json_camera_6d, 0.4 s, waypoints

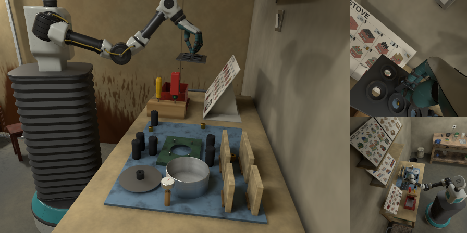R 81 -304 1132, 2 92 39, 99 3 -11, 0, tips 16 41 123, 21 55 126, 5 55 125, -13 49 122, -28 51 109. Base. Camera 505, 3 -92 -40
{"arm": {"position": [0.081, -0.304, 1.132], "rotation": [0.115, -0.394, 0.912, 0.993, 0.031, -0.112], "gripper": 0.000, "thumb": [0.016, 0.041, 0.123], "index": [0.021, 0.055, 0.126], "middle": [0.005, 0.055, 0.125], "ring": [-0.013, 0.049, 0.122], "little": [-0.028, 0.051, 0.109]}, "base": [0.000, 0.000, 0.000]}

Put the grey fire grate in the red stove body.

{"arm": {"position": [0.081, -0.308, 1.131], "rotation": [0.115, -0.392, 0.913, 0.993, 0.031, -0.112], "gripper": 0.000, "thumb": [0.021, 0.076, 0.103], "index": [0.019, 0.031, 0.114], "middle": [0.005, 0.041, 0.117], "ring": [-0.013, 0.049, 0.122], "little": [-0.028, 0.052, 0.110]}, "base": [-0.044, 0.067, -0.005]}
